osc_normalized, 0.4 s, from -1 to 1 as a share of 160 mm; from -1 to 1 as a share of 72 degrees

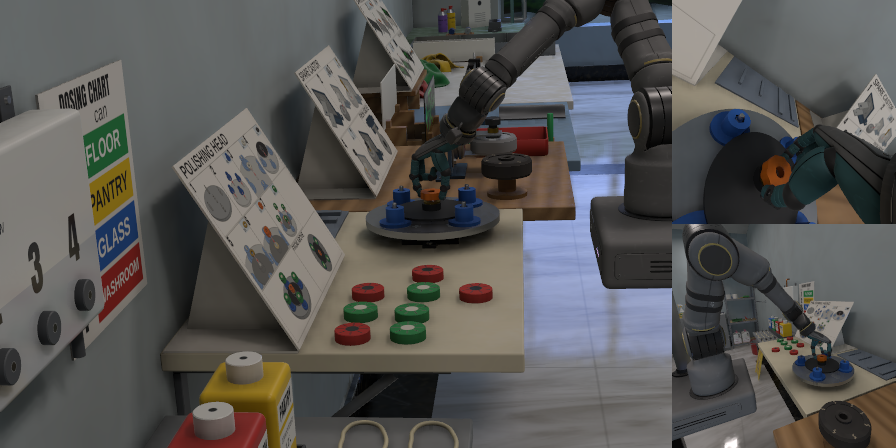R 457 -43 77, 0 0 -100, 86 -52 0, 21, tips 13 15 104, 13 62 105, 5 37 60. Base. Camera 309 1897 581, 16 -95 -27, -99 -15 -6

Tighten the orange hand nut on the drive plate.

[0.003, 0.002, -0.001, 0.001, -0.001, -0.303, 0.84, -0.001, 0.006, -0.001, 0.000, 0.000, 0.000, 0.000, 0.001, -0.026, 0.000, 0.000, 0.000]
